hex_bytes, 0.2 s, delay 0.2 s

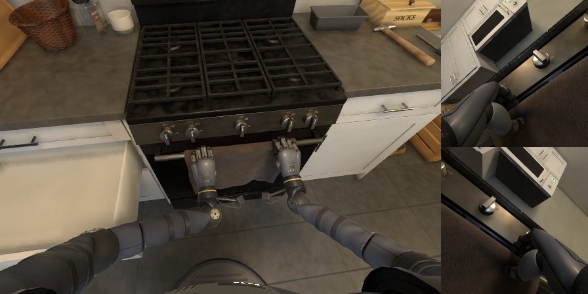R 209 632 455, -12 42 90, -6 -91 42, 27, tips 15 24 125, 21 66 126, 4 66 126, -13 65 122, -28 63 109. L -50 632 419, -13 42 90, 6 91 -42, 27, tips 15 -24 124, 21 -66 126, 4 -66 126, -12 -65 122, -28 -66 109. Base. Camera 1397, 0 81 58, 100 0 0

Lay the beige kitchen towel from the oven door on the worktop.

800800800800800800E077FF8307FB8018137FD7FE81C7FE8057EE7FE800800800800800800800800800E488007F28028017F38007FF8048097FE81F7FE801815800800800800
